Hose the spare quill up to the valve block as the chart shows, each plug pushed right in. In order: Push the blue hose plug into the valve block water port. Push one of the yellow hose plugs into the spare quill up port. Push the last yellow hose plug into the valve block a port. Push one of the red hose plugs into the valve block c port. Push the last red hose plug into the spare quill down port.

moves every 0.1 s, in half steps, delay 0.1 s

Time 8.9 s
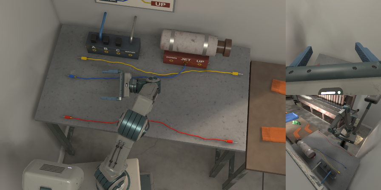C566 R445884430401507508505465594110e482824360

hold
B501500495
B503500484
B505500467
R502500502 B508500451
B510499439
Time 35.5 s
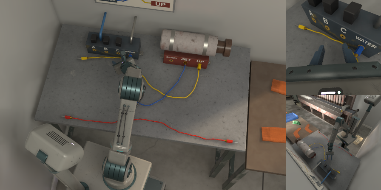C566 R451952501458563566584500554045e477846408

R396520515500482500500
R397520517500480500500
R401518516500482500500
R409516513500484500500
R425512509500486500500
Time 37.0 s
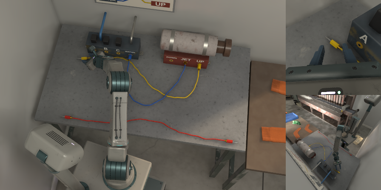C566 R411961509440563549563500577045e465860421

R475534523500482500500
R482536515500490500500
R489530508
R497520502
R498512501
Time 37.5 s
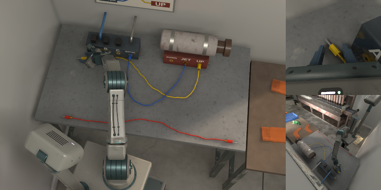C566 R406970514434564540552500585045e461872428

hold
hold
hold
R500500500500498500460
R500500500500498500460
R500500500500500500460
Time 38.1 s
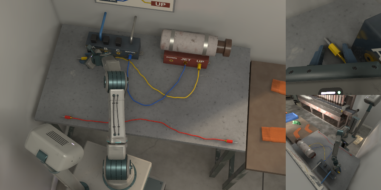C566 R406971514434563540552500586027e461873428

hold
hold
hold
R500486497499502498500
R502464496498506497500
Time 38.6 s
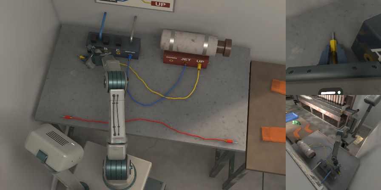C566 R406970514434563540552500585016e461872427

R504440495495514493500
R506432491492520489500
R508450487491524487500
R510474483488528486500
R513494481489532488500
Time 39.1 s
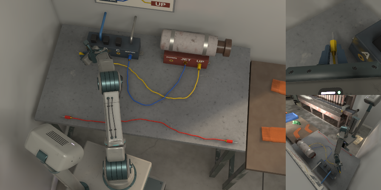C566 R407957512447571546565500576016e452856418

R514500478490534490500
R516502474493536493500
R514502475496536498500
R512500482501532502500e515484490
R511508478500526500500e496488488
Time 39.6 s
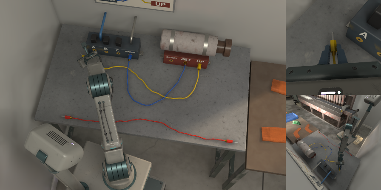C566 R411957506467577555586500551016e448849412

R510510476500522500500e433488471
R507504478506526501500e380492455
R507496483512532504500e366502445
R515494482513534505500e369516443
R516496481515534504500
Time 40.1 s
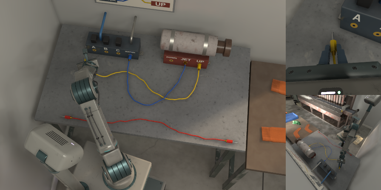C566 R414958500481573565596500528016e421849401

R515500480514536502500
R515500482513536501500e391550442
R516506498512534499500e406562456
R515514518509532499500e430566481
R516520533506526501500e456560504
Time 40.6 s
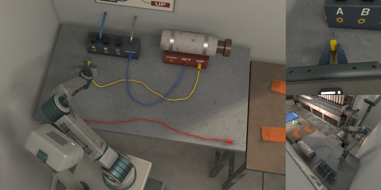C566 R417958497503565576600500497016e396862389

R514520537503518500500e477550516
R508514526500510500500
R505504511500504500500
hold
hold
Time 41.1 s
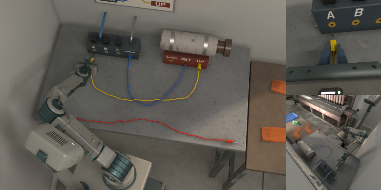C566 R420961504512563577599500485016e394869392

R501500512
R502498523e505510514
R502498528
R501498526
R505498524
